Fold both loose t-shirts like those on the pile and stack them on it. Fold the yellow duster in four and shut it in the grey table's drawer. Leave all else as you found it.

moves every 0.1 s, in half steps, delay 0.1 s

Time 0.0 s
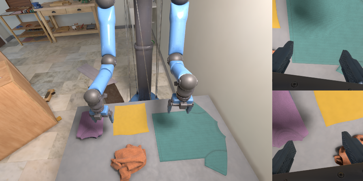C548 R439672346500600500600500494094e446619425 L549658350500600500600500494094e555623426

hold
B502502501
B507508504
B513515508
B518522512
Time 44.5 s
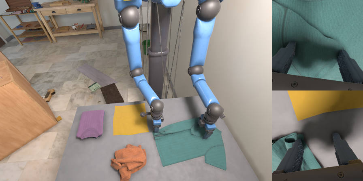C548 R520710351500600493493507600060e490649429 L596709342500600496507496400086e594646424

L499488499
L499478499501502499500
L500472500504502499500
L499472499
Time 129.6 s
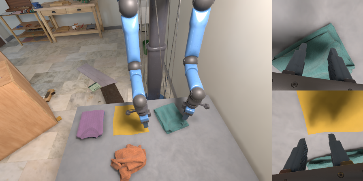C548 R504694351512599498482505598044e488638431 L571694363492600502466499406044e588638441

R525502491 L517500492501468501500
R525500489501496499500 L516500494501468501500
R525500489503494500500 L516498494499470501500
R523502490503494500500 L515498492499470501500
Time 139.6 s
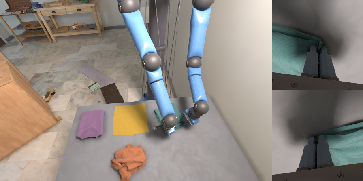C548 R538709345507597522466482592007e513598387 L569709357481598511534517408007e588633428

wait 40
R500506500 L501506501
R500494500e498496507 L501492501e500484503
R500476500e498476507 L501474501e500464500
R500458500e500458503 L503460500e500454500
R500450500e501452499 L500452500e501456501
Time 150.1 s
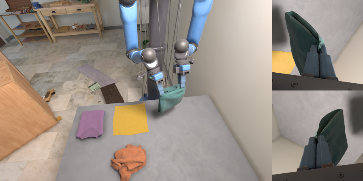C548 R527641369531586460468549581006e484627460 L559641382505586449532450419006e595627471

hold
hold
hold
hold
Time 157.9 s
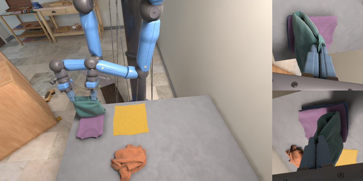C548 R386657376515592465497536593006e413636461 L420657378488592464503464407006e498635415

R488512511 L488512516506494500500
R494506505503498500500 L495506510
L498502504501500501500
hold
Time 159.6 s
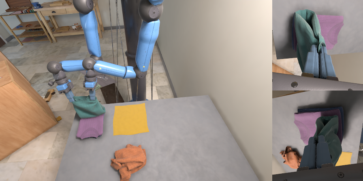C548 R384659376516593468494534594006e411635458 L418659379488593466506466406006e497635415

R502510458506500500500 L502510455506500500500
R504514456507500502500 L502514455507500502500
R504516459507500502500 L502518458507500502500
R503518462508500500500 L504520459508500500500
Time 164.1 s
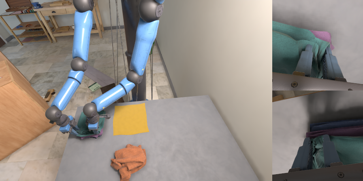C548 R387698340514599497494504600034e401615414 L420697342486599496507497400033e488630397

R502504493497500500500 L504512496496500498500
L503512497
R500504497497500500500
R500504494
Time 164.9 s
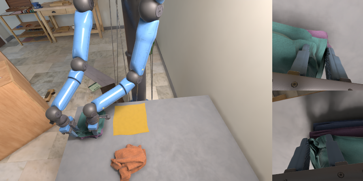C548 R387698339514599496494505600034e401615414 L420697341487599495507496400034e488630396

hold
hold
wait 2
R500502492497500500500 L503512492494500500500
R501502483492500500500 L504514483490500498500
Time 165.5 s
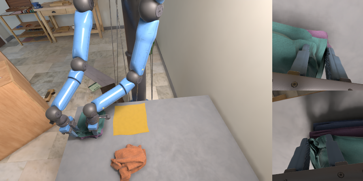C548 R387698339515599495494506600034e401615414 L420697341486599494507495400034e488630396

R502502472486500499500 L506514473485500498500
R500502465484500501500 L505512466480500499500
R502500460484500501500 L505512461480500499500
R504498459483500499500 L505510458482500498500
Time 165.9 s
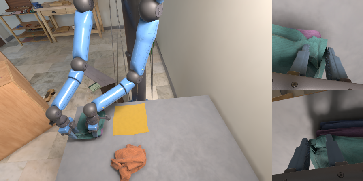C548 R387698334515598486494515599034e401615414 L421697337487598485507485401035e488630397

R502496463486500499500 L503506462483500499500
R500494473489500499500 L503502470485500498500
R499488484489500499500 L504496480487500498500
R499480493492500500500 L502486490489500499500
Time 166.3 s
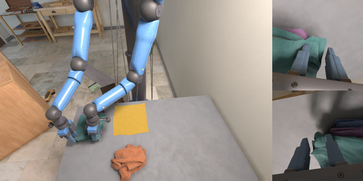C548 R388696328516596477494524597034e401616415 L421697330488596475506476403034e488630397

R500472497494500500500 L500474494490500501500
R500466497494500500500 L500466497492500500500
R501470499494500500500 L501470499494500500500
R501476499494500500500 L500476500
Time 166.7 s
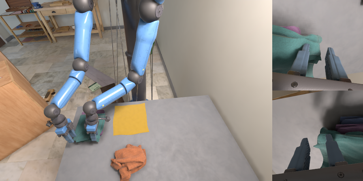C548 R388690327516595472494529595034e402619418 L422691329488595469506470405034e490631399

R500488500 L499486499497500500500
L499496499
hold
hold
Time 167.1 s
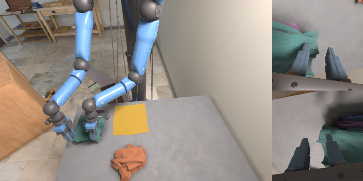C548 R388688327516594470494531595034e402619419 L422689329489594468506469405034e490631399

hold
hold
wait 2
R501496516503500500504 L501494516503500500504
R501490537506500500500 L500488535506500500500
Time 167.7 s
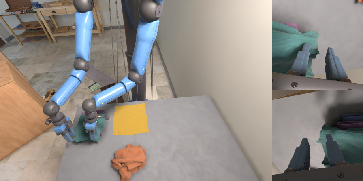C548 R388687329516595472494529595034e402620420 L421688331488595470506470405034e490631400

R501488558508500500500 L500486557508500500500
R500488572508500500500 L500484572510500502500
R500492578511500501500 L499486576511500501500
R499496579513500499500 L499492576513500499500
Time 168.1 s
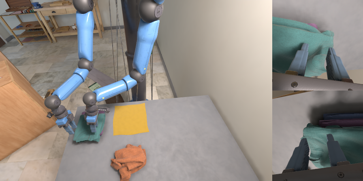C548 R388685342515596477494524597038e405626431 L421685345488596475506476403038e494633405

R499502579514500501500 L497500578515500502500
R500508578517498501500 L497506578518500502500
R500512578520498501500 L500512578518500500500
R499514576520500501500 L499514576518500500500
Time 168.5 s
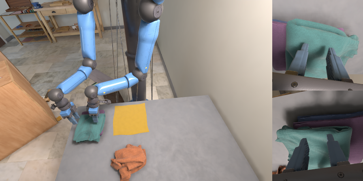C548 R387686360515598489493512599038e407631441 L421686362487598487507488401038e497634409

R498514564516500499500 L499514562514500501500
R498512545511500501500 L499512544511500501500
R499508523 L499506523
hold
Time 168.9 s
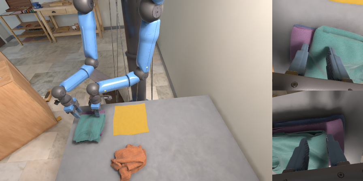C548 R387688370514599497493504600038e408632445 L420688372487599495507496400038e499635411

hold
hold
R508502500503500500500 L504504502501500501500
R515506502 L508506500503500500500
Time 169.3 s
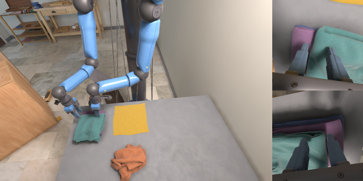C548 R387689370514599498493503600038e408632445 L421689372486599496507497400038e499635411

R521510503504500499500 L511512501504500502500
R521516503506500500500 L511516501504500502500
R514520501 L510520502503500500500
R506524500 L504524499503500500500
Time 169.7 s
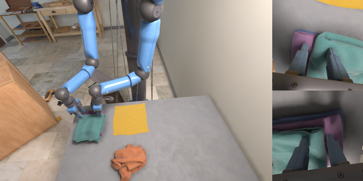C548 R391693370514599501493500600038e409632445 L423693372486599499507500400038e501635412

R501526501 L501528499
R500528500 L500528500
R500526500 L500524503
R500520500 L501518501
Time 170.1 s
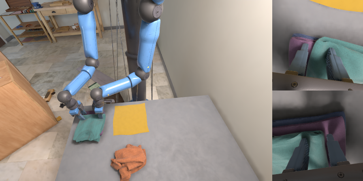C548 R391698370514599501493500600038e409632445 L423698372486599499507500400038e501635412

L500512500
R501508501
hold
hold
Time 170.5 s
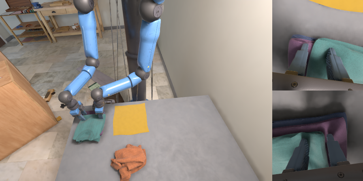C548 R391698370513599500493501600038e409632445 L423698372486599498507499400038e501635412

hold
hold
R500508500504500499493 L501510499503500500492
R500510497504500499485 L502512496503500500485
R500510494 L500512494
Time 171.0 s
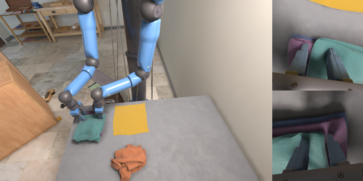C548 R391698370513599501493500600038e409632444 L423698372485599498507499400037e501635411

R500512494503500497478 L502512496504500499484
R500512497 L503512497
R500514500504500499492 L501514499503500497492
R500514500 L500514497
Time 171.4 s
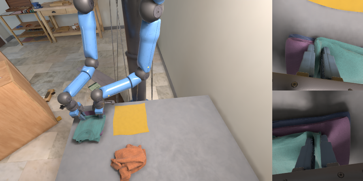C548 R391698368514599501493500600011e409631442 L423698370485599499507500400011e500635411

R500514500504502499495 L502516496501502499495
R500516497503502497495 L502516493503502500495
R499516496 L503516492
hold
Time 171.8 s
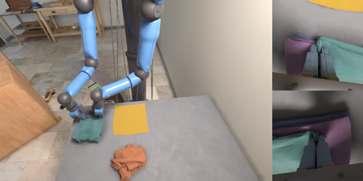C548 R391698368514599501494500600007e408631441 L423698370486599499506500400008e500635410

hold
hold
hold
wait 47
R499510499 L502510496
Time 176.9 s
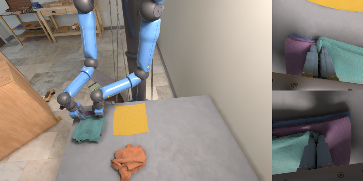C548 R391698368514599502494499600007e408631441 L423698370485599500506501400008e500635410

R499504499 L502504496500498497500
R499498501500498500500 L501500499
R498494507499498501500 L500496503496500498500
R495494515496500501500 L499496511
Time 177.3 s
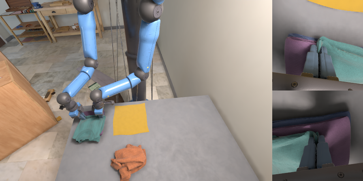C548 R391697368514599501493500600007e409632443 L423697370487599499507500400007e500635411

R493496522 L496496520494500500500
R492496526494500500500 L492498526494500500500
R490498525494500500500 L490500528494500500500
R490502525494500500500 L492502526494500500500
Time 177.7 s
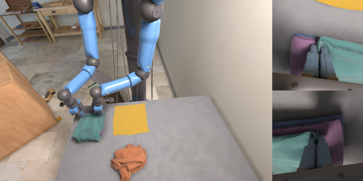C548 R389696373514599498493503600007e410634449 L422697375487599495507495400007e501635413

R492504524494500500500 L492502524494500500500
R492504521494500500500 L493504522494500500500
R493504519494500500500 L495506521494500500500
R495506518 L495506518
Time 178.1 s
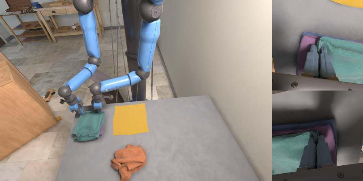C548 R388697378515599493493508599007e411635455 L420697380487599489507490401007e502636414

R495506512497500500500 L495506512
R495504507 L498504507500500500500
hold
L500502500500502500500
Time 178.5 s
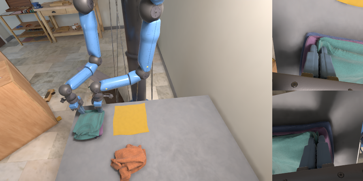C548 R387698380515599492493509599007e412635457 L419698381487599489507490401007e502636414

hold
L499502501500500500500
hold
hold
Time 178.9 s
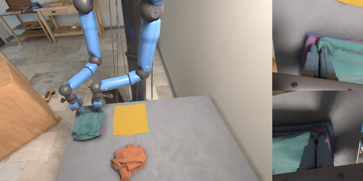C548 R387698380515599492493509599007e412635457 L419698381487599489507490401007e502636414

R500502500500500500537 L500502500500500500537
hold
hold
hold
hold
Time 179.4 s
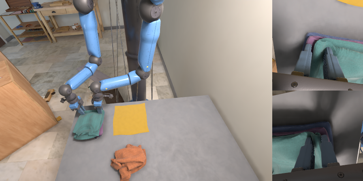C548 R387698380515599492493509599032e412635457 L419698382488599489507490401041e502636414

R500500500
hold
hold
hold
R499492499499500501500 L501492501
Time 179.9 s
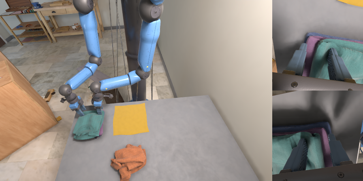C548 R387698380515599492493509599044e412635457 L419698381487599489507490401044e502636414

R497484500 L503484500
R497474500497500500500 L504474502499502501500
R497468500494500500500 L504468502497502500500
R499464499493500501500 L503464500494500500500
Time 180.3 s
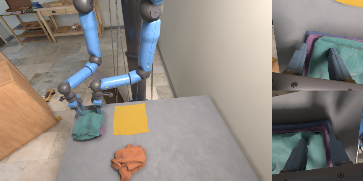C548 R386693379514598489493512599044e412635458 L420693382487598488506489401044e503636415

R499464499492500500500 L501464499492500500500
R499464499490500498500 L500464500492500500500
R500466497492500500500 L500466500492500500500
R500472497494500500500 L501472499492500500500
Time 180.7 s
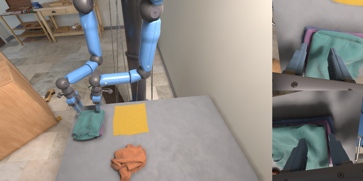C548 R386685379515597483493518598044e413636460 L420685381487597482506482402044e504636415

R501480499494500500500 L500480497494500500500
R500490500 L500490500497500500500
L500496500
hold
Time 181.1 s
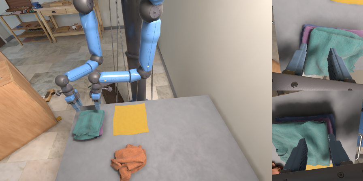C548 R386682379515597480493521598044e414636461 L420682381487597479506479402044e504636416

hold
hold
B500500507
B501501520
B501502534
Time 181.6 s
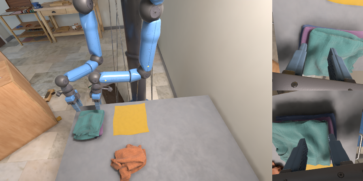C548 R388682377516597481491521597044e414636459 L422682380488597478509479403044e505636416

B501503545
R503498497500500500500 B501504556
B502505565
B501505570
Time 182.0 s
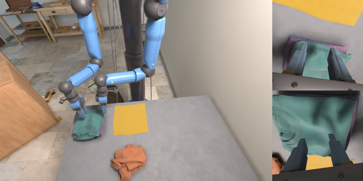C548 R405682362519597484475521594044e416636448 L438682371492597477525479405044e513636421

B501505572
B501505573
R500500503 B502504570
B501504564
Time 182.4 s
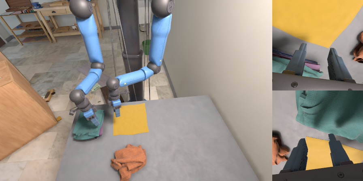C548 R430682348522597488455521587044e422636434 L460682363497597476545479413044e523636428

B501504555
B501503545
B501502533
B501501519
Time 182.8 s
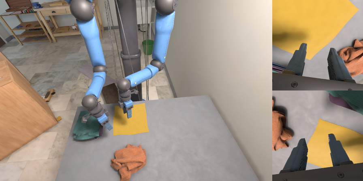C548 R448682341523597491443521579044e428636426 L476682361500597475557480420044e528636435

hold
hold
hold
hold
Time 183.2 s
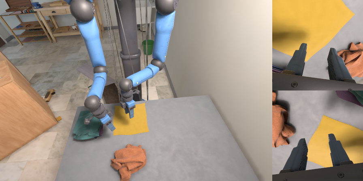C548 R449682341523597491442521579044e428636425 L476682361501597475558479421044e528636435

hold
R505490488500504500492 L508492490500494503486
R507480469499508501500 L513482478501488504500
R511470450497512500500 L517472466504480507500
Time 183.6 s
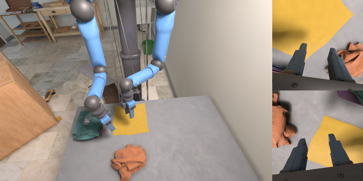C548 R450680338523597490444521580036e428635422 L478680359500597476561481424034e528636434

R515462438497514500500 L521466457505474509500
R516458434497516500500 L524464455504472510500
R516458434497518500500 L525464453502472509500
R516456434496518501500 L527462455502472509500
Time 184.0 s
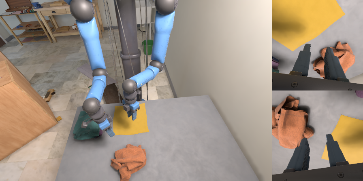C548 R453672324521597486455523586036e431633410 L483673349498598478577488437030e526635428

R516456434496516501500 L524462455504472510500
R516456434497516500500 L524462455504472510500
R516456434497518500500 L525462453504472510500
R516458434496518501500 L525464453504472510500
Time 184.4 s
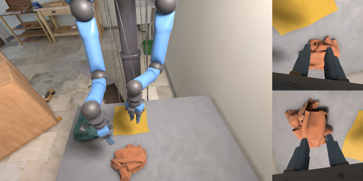C548 R457662309519596481466525591036e434628396 L488664339494598480589496455030e524633419

R516458434496516501500 L525464453504472507500
R515456433494516500500 L524462455504472507500
R516456434494516500500 L524462455504472510500
R515456436497516500500 L524462455504472510500
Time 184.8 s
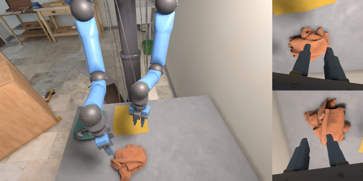C548 R461653295516596475478528593036e437620384 L494656329491598482597504475030e523629409

R515456436497518500500 L525462453502472509500
R516456434496518501500 L525462453502472509500
R516458437496516501500 L524464455504474510500
R511466450497512500500 L519470464502478509500
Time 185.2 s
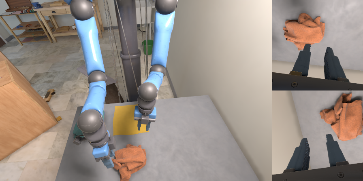C548 R464643280512595472490529595036e441610372 L499648319488598482599511496030e524625399

R508476464497510500500 L513478475501484504500
R504486483 L506488489501492501500
hold
R500498503
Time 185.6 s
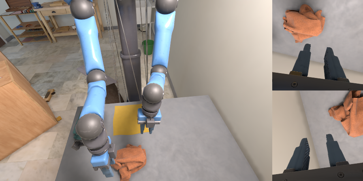C548 R465640275510595470494530595036e442605368 L501645315487598482599514504030e524623396

hold
L500500500
hold
R501500499 L501500499
hold
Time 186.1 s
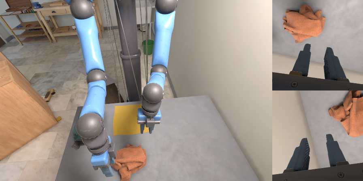C548 R465640275511595470494531595036e442605368 L501645315487598482599514504030e524623396

hold
hold
R501502501 L501502501
R500510500e500512500 L501510501e501512501
R500522500e500524500 L500522500e500524500
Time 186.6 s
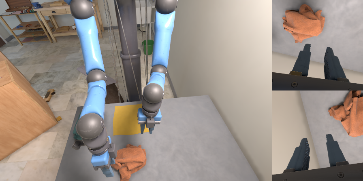C548 R466641275511595470494531595036e442606368 L502646315487598482599514504030e525624396

R500534500e500536500 L500534500e500536500
R500542500e500542500 L500542500e501542501
R500552500e500546503 L500552500e501546504
R500552500e500544503 L500552500e501544504
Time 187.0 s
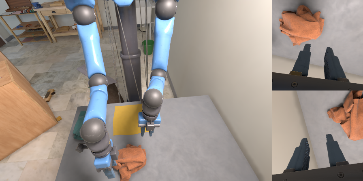C548 R466651275511595470494531595036e442615368 L502656315487598482599514504030e525633396

R500542500e500542500 L500542500e501542501
R500540500e500542500 L500540500e500542500
R501540501e500542500 L499542501e501542501
R501538501e500542500 L499538501e501540501
